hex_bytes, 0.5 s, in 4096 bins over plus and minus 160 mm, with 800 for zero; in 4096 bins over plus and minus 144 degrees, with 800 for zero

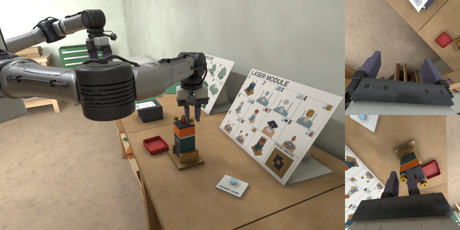R 48 310 680, 0 100 0, -100 0 -8, 22. L -324 165 999, 0 100 0, 77 0 -63, 94. Base. Camera 495, -2 40 91, 100 6 0

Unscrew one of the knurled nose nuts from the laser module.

7FE800843807802800E7B800800800800800800000800800800
